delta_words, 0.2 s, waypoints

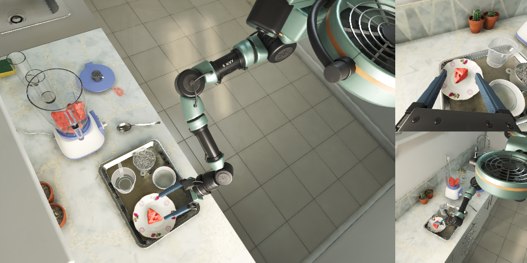R 55 930 170, -71 63 -32, -28 16 95, 70. Camera 1033, 16 88 44, 98 -18 0

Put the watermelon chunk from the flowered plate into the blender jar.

R left 12 down 18 near 6 tipaway 0 close 9
